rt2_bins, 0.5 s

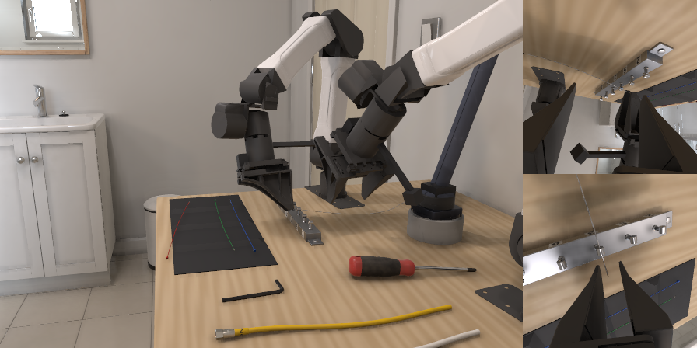R 240 -154 43, 0 39 -92, 11 91 39, 22. L 166 -41 85, 11 -62 -77, 99 14 3, 75. Camera 590 681 337, -32 -91 -25, -94 33 -1

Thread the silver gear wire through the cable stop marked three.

0 128 127 127 127 128 128 255 127 127 128 127 128 127 0
